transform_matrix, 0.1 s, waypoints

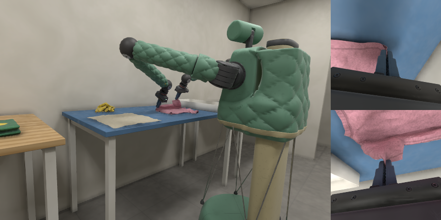R 751 -142 908, 48 0 -88, 0 100 0, 3. L 747 98 846, 48 -1 -88, 88 0 48, 3. Base. Camera -431 1152 1040, 71 -69 -14, -69 -72 4
right matrix: -0.878 -0.001 0.479 0.751 0.000 1.000 0.004 -0.142 -0.479 0.003 -0.878 0.908; gripper: 0.003
left matrix: -0.001 0.878 0.479 0.747 1.000 0.004 -0.006 0.098 -0.007 0.479 -0.878 0.846; gripper: 0.003
base: 0.000 0.000 0.000

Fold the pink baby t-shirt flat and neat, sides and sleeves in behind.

right matrix: -0.850 0.000 0.526 0.733 0.001 1.000 0.002 -0.142 -0.526 0.002 -0.850 0.903; gripper: 0.000
left matrix: -0.001 0.846 0.534 0.742 1.000 0.002 -0.001 0.098 -0.002 0.534 -0.846 0.845; gripper: 0.001
base: 0.000 0.000 -0.001
